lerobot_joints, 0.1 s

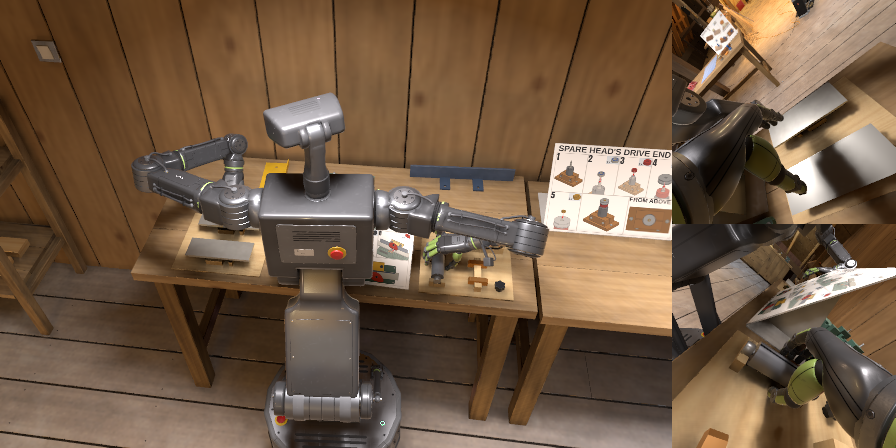R joints 93 106 -140 108 144 -58 -125, 174 -348 27, 4 34 -94, 8 94 34, 54, tips 15 11 124, 21 81 126, 4 81 125, -12 81 122, -27 85 110. L joints 85 66 -98 114 109 -107 -136, 291 322 135, 1 0 -100, 100 -10 1, 96, tips 15 13 123, 21 -106 124, 4 -106 125, -13 -107 122, -28 -104 102. Torso joints 468. Base. Camera -1079 -141 1501, 69 6 -72, 5 -100 -3
{"right_j1.pos": 93.5, "right_j2.pos": 106.4, "right_j3.pos": -139.8, "right_j4.pos": 107.5, "right_j5.pos": 143.7, "right_j6.pos": -58.3, "right_j7.pos": -124.7, "right_grip.pos": 56, "right_thumb_x.pos": 15.3, "right_thumb_y.pos": 11.4, "right_thumb_z.pos": 124.1, "right_index_x.pos": 20.9, "right_index_y.pos": 80.6, "right_index_z.pos": 125.5, "right_middle_x.pos": 4.1, "right_middle_y.pos": 80.7, "right_middle_z.pos": 125.4, "right_ring_x.pos": -12.4, "right_ring_y.pos": 81.3, "right_ring_z.pos": 121.8, "right_little_x.pos": -27.1, "right_little_y.pos": 84.5, "right_little_z.pos": 109.6, "left_j1.pos": 85.2, "left_j2.pos": 65.9, "left_j3.pos": -97.7, "left_j4.pos": 113.7, "left_j5.pos": 108.5, "left_j6.pos": -106.6, "left_j7.pos": -135.7, "left_grip.pos": 100, "left_thumb_x.pos": 14.7, "left_thumb_y.pos": 12.7, "left_thumb_z.pos": 122.5, "left_index_x.pos": 21.1, "left_index_y.pos": -105.7, "left_index_z.pos": 124.2, "left_middle_x.pos": 4.0, "left_middle_y.pos": -106.2, "left_middle_z.pos": 125.3, "left_ring_x.pos": -12.6, "left_ring_y.pos": -106.9, "left_ring_z.pos": 121.5, "left_little_x.pos": -28.2, "left_little_y.pos": -104.4, "left_little_z.pos": 102.2, "t1.pos": 468.5, "forward.pos": 0.0, "left.pos": 0.0, "turn_left.pos": 0.0}

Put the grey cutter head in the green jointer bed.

{"right_j1.pos": 94.1, "right_j2.pos": 105.8, "right_j3.pos": -141.3, "right_j4.pos": 106.9, "right_j5.pos": 145.0, "right_j6.pos": -58.2, "right_j7.pos": -126.0, "right_grip.pos": 46, "right_thumb_x.pos": 15.2, "right_thumb_y.pos": 17.1, "right_thumb_z.pos": 124.2, "right_index_x.pos": 21.0, "right_index_y.pos": 76.0, "right_index_z.pos": 125.5, "right_middle_x.pos": 4.1, "right_middle_y.pos": 76.2, "right_middle_z.pos": 125.3, "right_ring_x.pos": -12.4, "right_ring_y.pos": 76.8, "right_ring_z.pos": 121.7, "right_little_x.pos": -27.0, "right_little_y.pos": 81.0, "right_little_z.pos": 109.6, "left_j1.pos": 85.2, "left_j2.pos": 65.9, "left_j3.pos": -97.6, "left_j4.pos": 113.7, "left_j5.pos": 108.5, "left_j6.pos": -106.7, "left_j7.pos": -135.6, "left_grip.pos": 100, "left_thumb_x.pos": 14.8, "left_thumb_y.pos": 12.7, "left_thumb_z.pos": 122.5, "left_index_x.pos": 21.1, "left_index_y.pos": -105.6, "left_index_z.pos": 124.2, "left_middle_x.pos": 4.0, "left_middle_y.pos": -106.2, "left_middle_z.pos": 125.3, "left_ring_x.pos": -12.6, "left_ring_y.pos": -106.9, "left_ring_z.pos": 121.5, "left_little_x.pos": -28.2, "left_little_y.pos": -104.4, "left_little_z.pos": 102.2, "t1.pos": 468.3, "forward.pos": -0.2, "left.pos": -0.1, "turn_left.pos": 0.0}
